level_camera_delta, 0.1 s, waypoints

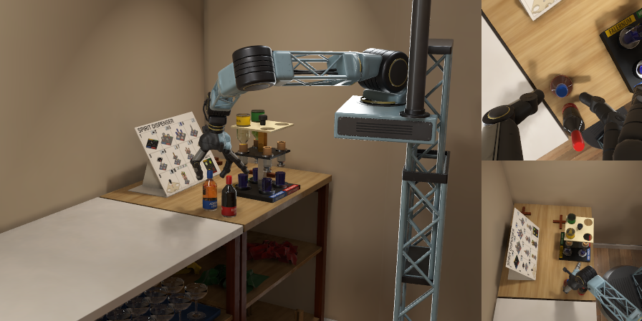R -103 685 2545, -10 97 23, 91 0 40, 66, tips 0 -45 176, 30 125 157, 0 44 178, -30 125 157. Base. Camera 827, 0 24 97, 100 -1 0

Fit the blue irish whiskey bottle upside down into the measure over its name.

R497545510500500500501t500500500i500500500m500501500r500500500 B500500500
